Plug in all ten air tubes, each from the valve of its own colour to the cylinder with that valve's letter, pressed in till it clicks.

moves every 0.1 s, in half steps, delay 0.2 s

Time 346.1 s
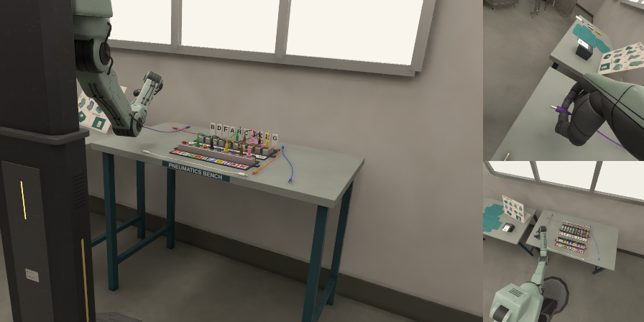C517 R378608706518598489423521561000t523542628i530566631m508554576r487551568e391586622

R495428506516526460500
R492424506516526460500t503516491
R493422507516526460500
R491420508519526460500
R491418508519526460500
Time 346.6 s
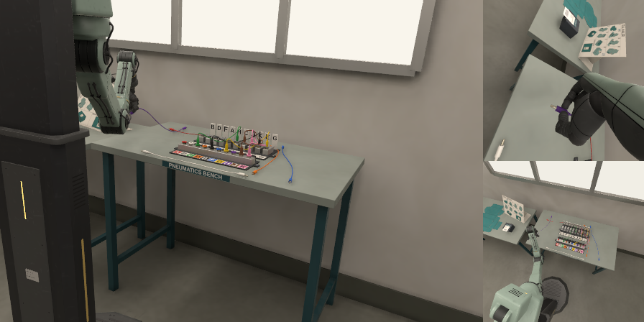C517 R378589707547588495449532580000t522542628i525567631m508554576r487551568e377584625

R491416508519528460500
R492414510519528460500
R491414511518526459500
R491416511518526459500
R491418511521526459500
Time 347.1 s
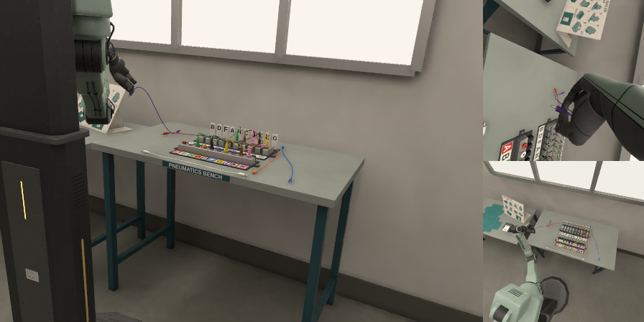C517 R377562710576564492487527595000t522542628i525566631m508554576r487551568e360575628

R492422513521524459500
R493424512520524458500
R493426512520524458500
R492428513518524459500
R493430514516520463500
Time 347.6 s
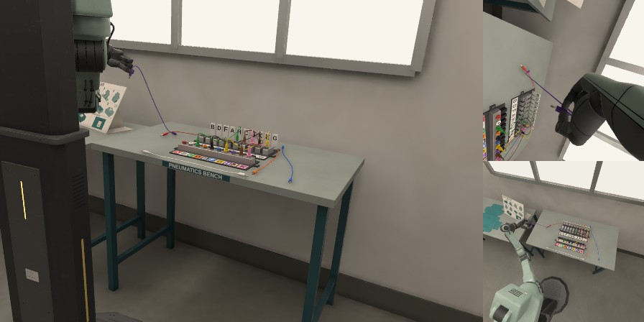C517 R376541712591538482515509598000t522543628i525566631m508554576r487551568e348565630

R495434513515516468500
R496442512511512478500
R496450512507506488500t503515492i503485490
R497456509501502494500t503511495i503489493m500500499r499501499
R497464507t502507497i501493495
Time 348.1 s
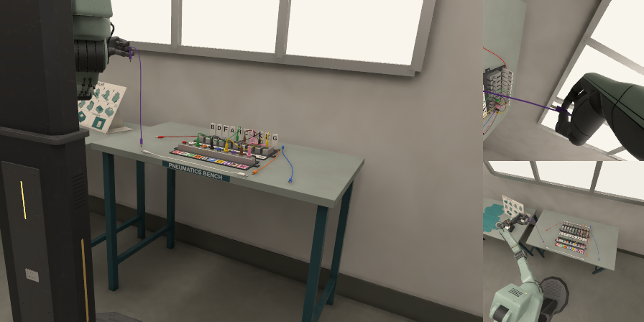C517 R374523715594517472530491595000t522543628i525566631m508554576r487551568e344553634

R498478504t501506497
hold
Ri501493496
hold
hold
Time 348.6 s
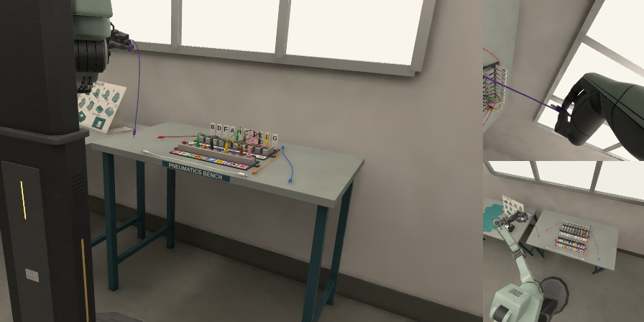C517 R374518716594516472530491595000t523542628i525567630m508554575r486552567e343549636

hold
R510500490
R521500481500502500500
R526500475500504500500
R530500470500506500500
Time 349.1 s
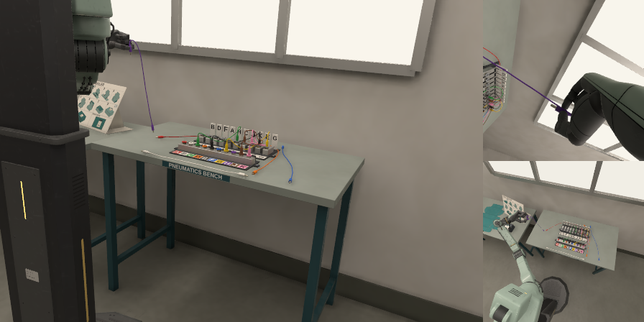C517 R376518714594516471530491595000t523542628i525567630m508554575r486552567e344552635

R539500461502506499500
R547500456502508499500
R556500447502510499500t501508497i501492496m500500501r501499501
R563500440500512500500t502510496i502491495
R570500433499512498500t502511495i502489494
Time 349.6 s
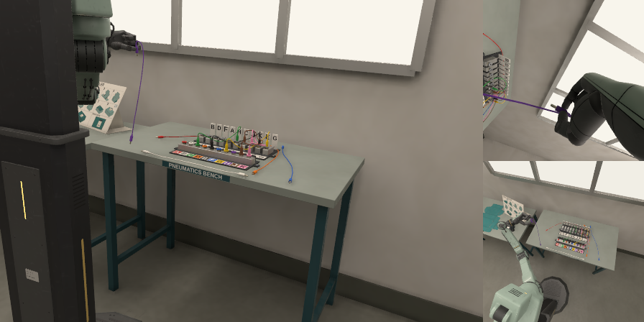C517 R388518702592517466536490593000t523542628i525567630m508554575r486552567e350562633

R576498427501512497500t502513493i503487492
R584500421502514499500t502515492i503486491
R590500415500514500500t502516491i503484490
R597500408500514500500
R602500404502514499500
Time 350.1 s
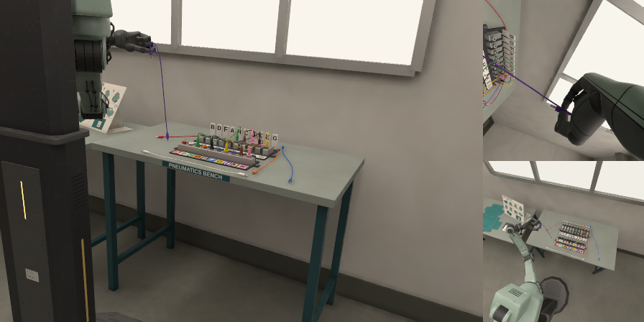C517 R410518681588517456546489588000t524542628i526566631m508554576r487551568e361575628

R606502399501516497500
R607500398501516497500
R607500398502514499500
R609500397500514500500
R609500397499514498500
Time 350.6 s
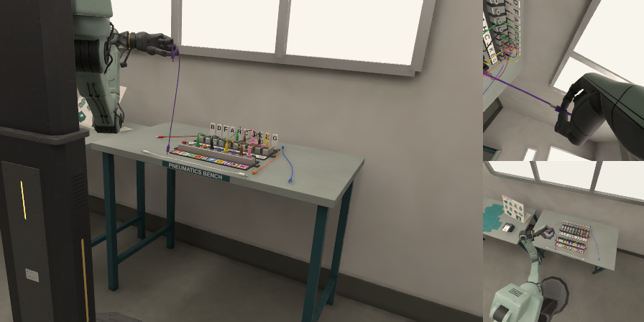C517 R442519649581517444558488581000t524542628i526566631m508554576r487551568e378586623

R609500397501514497500
R609502397501514497500
R607506398501512497500
R599522404499512498500
R589542413498512501500
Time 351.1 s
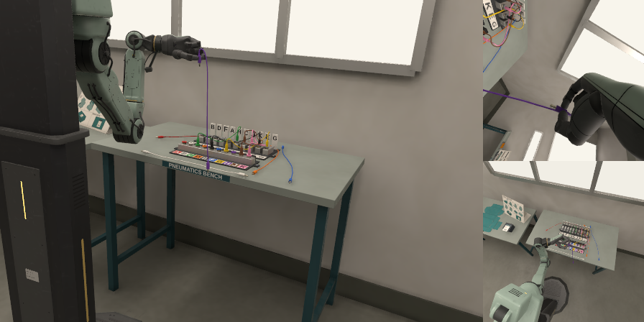C517 R471520620574515434567486573000t524542628i526566631m508554576r487551568e400592615

R568568437499508503500
R545590460499506503500
R523602480498504504500
R508602494498502504500
R503594501499502503500
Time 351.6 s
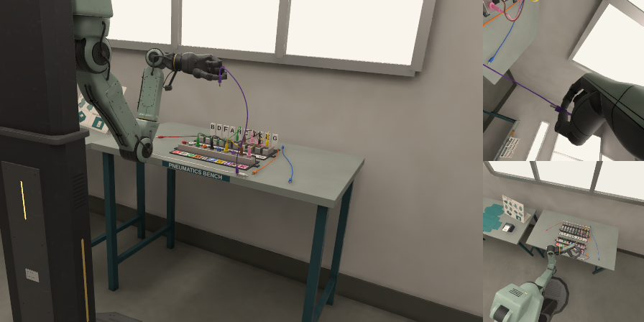C517 R484540607569516429572489568000t524542628i526566631m508554576r487551568e407606592

R503586508499500503500
R509568538499490503500
R516552569499478503500t503514493i502486491
R522552594499472503500t503515492i502485490
R527558607498470504500t503516492
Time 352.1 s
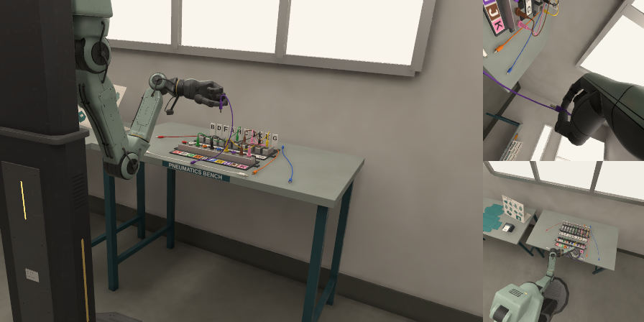C517 R487561615573517434568491573000t523542628i525566631m508554576r487551568e400613578

R530564615499470506500t501518491i504483490
R532568621501470504500
R530574620501470504500
R529580611499470506500
R525582594499470506500
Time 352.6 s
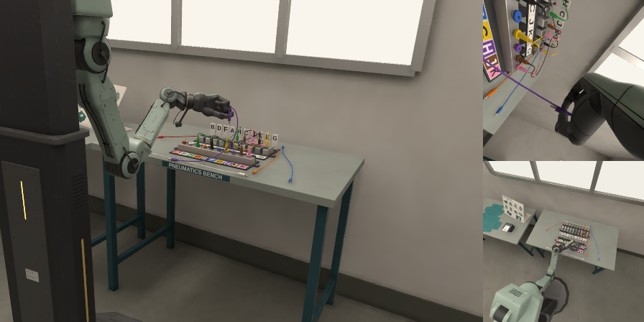C517 R496582650588520457545495589000t523543629i525566631m508554576r487551568e401612581

R519584574501470504500
R514582549501474504500
R509574528502478503500
R503554512502482503500
R501536502501488502500
